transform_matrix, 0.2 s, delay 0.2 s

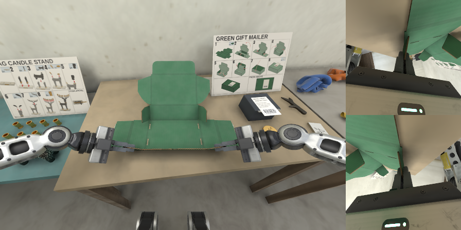R 342 -167 49, 15 80 -58, -90 -13 -41, 3. L 339 154 49, 16 -80 -58, 90 -12 41, 3. Base. Head 0 49. Camera 118 0 484, 66 0 -75, 0 -100 0
right matrix: 0.407 -0.902 0.148 0.342 -0.584 -0.132 0.801 -0.167 -0.702 -0.412 -0.580 0.049; gripper: 0.003
left matrix: 0.400 0.903 0.158 0.339 0.589 -0.121 -0.799 0.154 -0.702 0.412 -0.581 0.049; gripper: 0.003
base: 0.000 0.000 0.000
head: 0.000 0.851

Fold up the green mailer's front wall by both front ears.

right matrix: -0.073 -0.997 -0.034 0.359 -0.747 0.032 0.664 -0.167 -0.661 0.074 -0.747 0.049; gripper: 0.000
left matrix: -0.080 0.997 -0.022 0.356 0.746 0.045 -0.664 0.154 -0.661 -0.070 -0.747 0.050; gripper: 0.000
